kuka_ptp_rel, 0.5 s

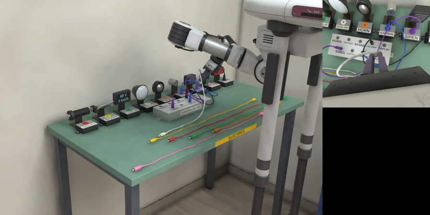R joints -38 108 96 130 -69 -85 -118, 685 -132 154, 52 15 -84, 37 -93 6, 12. Torso joints 666. Base. Camera -554 1283 732, 68 -63 -37, -67 -74 1

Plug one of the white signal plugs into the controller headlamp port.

PTP_REL {A1 2.81, A2 -3.90, A3 7.13, A4 -2.40, A5 4.81, A6 1.02, A7 -1.65}
GRIP(0.2)
